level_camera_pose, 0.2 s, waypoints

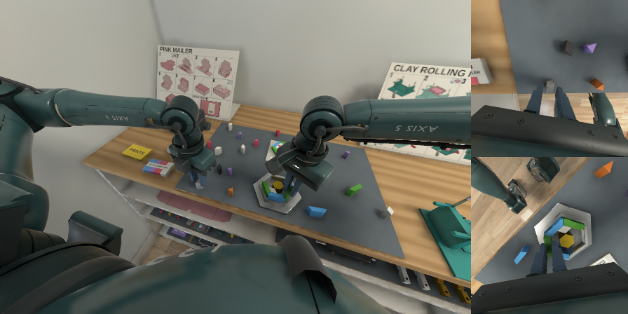R 144 350 233, 0 100 -1, -66 0 75, 11. L -106 369 279, 0 100 0, 84 0 -54, 25. Base. Camera 418, 0 70 71, 100 0 0
R536588308500600499434500575011 L473592320500600500584500446025 B500500500

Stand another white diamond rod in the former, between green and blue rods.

R536590308500600499434500575008 L473593320
